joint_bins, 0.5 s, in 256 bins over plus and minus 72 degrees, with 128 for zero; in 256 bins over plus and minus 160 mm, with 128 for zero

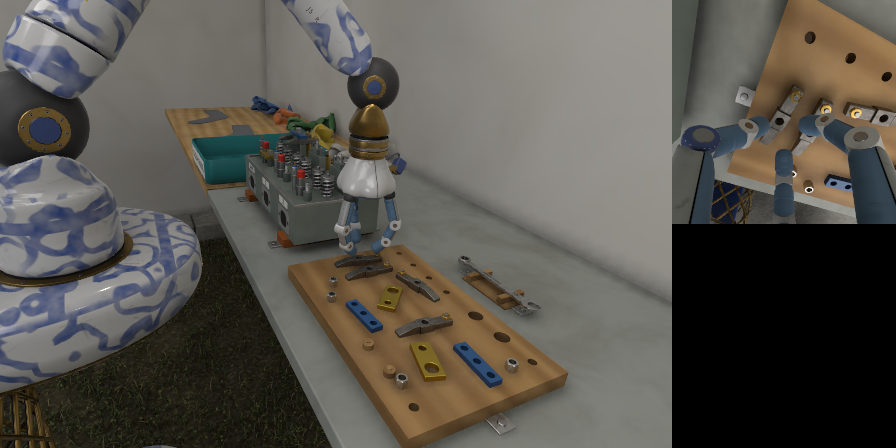R joints -21 33 -32 113 26 41 70, 480 -40 43, 0 0 -100, -12 -99 0, 32, tips 0 -24 146, 21 12 147, -21 12 146. Torso joints 514. Base. Camera 163 -577 354, 41 82 -41, 90 -43 4

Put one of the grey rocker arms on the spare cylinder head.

129 130 129 128 129 126 127 59 128 128 128 128 128 128 128 128 128 128 128 128 128
